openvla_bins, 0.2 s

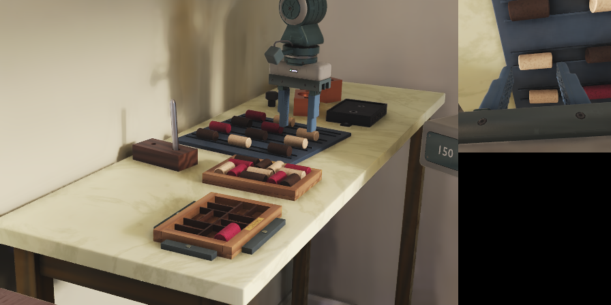R 133 -58 1430, -2 95 30, -82 -18 54, 51. Base. Camera 1248, 2 -95 -30

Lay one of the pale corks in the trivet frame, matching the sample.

128 128 128 128 127 128 117 128 128 128
